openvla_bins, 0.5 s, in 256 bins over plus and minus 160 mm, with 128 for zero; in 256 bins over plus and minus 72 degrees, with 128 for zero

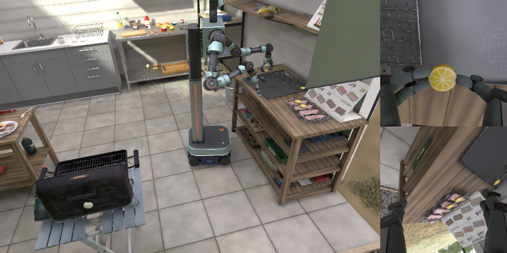R 577 -306 1926, 62 65 45, 46 -76 46, 126, tips 0 -75 146, 12 74 147, -12 74 147. L 762 -555 2425, 6 81 58, -95 23 -22, 38, tips 0 27 130, 12 -28 131, -12 -29 131. Base. Camera 1870, -6 -81 -58

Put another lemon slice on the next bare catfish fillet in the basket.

128 128 128 128 128 128 255 128 128 128 128 128 128 128 128 128 140 96 137 125 81 95 47 128 128 128 128 128 128 128 128 128 128 128 128
